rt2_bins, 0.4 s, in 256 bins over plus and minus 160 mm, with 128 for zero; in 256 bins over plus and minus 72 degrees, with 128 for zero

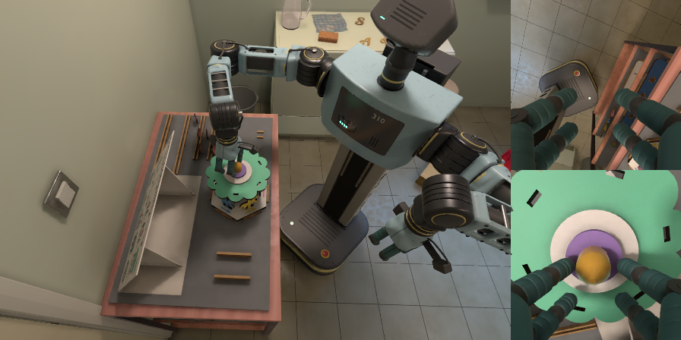R 432 -225 190, 0 0 -100, 88 48 0, 37, tips 19 -27 131, 19 27 131, -19 26 131, -19 -26 131. L 359 250 307, 0 0 -100, 91 -41 0, 33, tips 19 25 131, 19 -25 131, -19 -25 131, -19 25 131. Base. Camera 717 186 936, -37 -39 -84, -72 69 0

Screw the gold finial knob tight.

0 128 129 128 128 127 130 170 128 128 128 128 128 128 128 128 128 128 128 128 128 128 128 128 128 128 179 128 128 128 128 128 128 128 128 128 128 128 128 128 128 128
